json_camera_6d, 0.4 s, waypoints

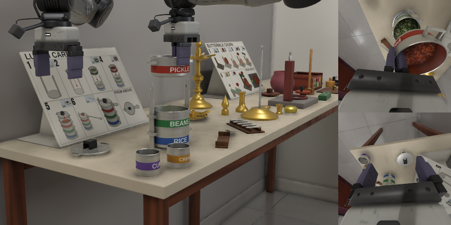R -258 -95 1036, 0 98 18, -85 -10 52, 94. L 33 -141 1203, 0 98 19, -58 -15 80, 6. Base. Camera 331, 0 -98 -18
{"right": {"position": [-0.258, -0.095, 1.036], "rotation": [-0.531, 0.154, -0.833, -0.847, -0.100, 0.522], "gripper": 0.094}, "left": {"position": [0.033, -0.141, 1.203], "rotation": [-0.817, 0.108, -0.566, -0.576, -0.151, 0.803], "gripper": 0.006}, "base": [0.000, 0.000, 0.000]}

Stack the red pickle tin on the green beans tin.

{"right": {"position": [-0.259, -0.095, 1.036], "rotation": [-0.531, 0.155, -0.833, -0.847, -0.101, 0.522], "gripper": 0.094}, "left": {"position": [0.033, -0.138, 1.199], "rotation": [-0.808, 0.111, -0.578, -0.589, -0.150, 0.794], "gripper": 0.005}, "base": [0.000, 0.000, 0.000]}
